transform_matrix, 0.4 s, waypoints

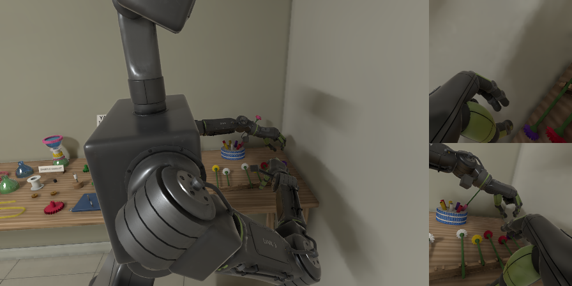R 405 316 116, -11 65 -75, 56 67 49, 96, tips 15 -12 123, 21 106 124, 4 106 125, -13 107 122, -28 104 102. L 553 519 123, 50 4 -87, -79 43 -44, 20, tips 15 -29 125, 24 -64 125, 6 -65 125, -10 -40 66, -21 -39 60. Base. Camera 63 -461 637, 16 90 -41, 98 -19 -4
right matrix: -0.820 0.562 -0.113 0.405 0.367 0.665 0.650 0.316 0.440 0.491 -0.752 0.116; gripper: 0.096; thumb: 0.015 -0.012 0.123; index: 0.021 0.106 0.124; middle: 0.004 0.106 0.125; ring: -0.013 0.107 0.122; little: -0.028 0.104 0.102
left matrix: -0.358 -0.789 0.499 0.553 -0.901 0.432 0.037 0.519 -0.245 -0.437 -0.866 0.123; gripper: 0.020; thumb: 0.015 -0.029 0.125; index: 0.024 -0.064 0.125; middle: 0.006 -0.065 0.125; ring: -0.010 -0.040 0.066; little: -0.021 -0.039 0.060
base: 0.000 0.000 0.000

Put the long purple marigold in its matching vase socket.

right matrix: -0.820 0.562 -0.112 0.405 0.367 0.665 0.650 0.316 0.440 0.492 -0.751 0.116
left matrix: -0.214 -0.897 0.387 0.585 -0.969 0.144 -0.202 0.477 0.125 -0.418 -0.900 0.086; gripper: 0.021
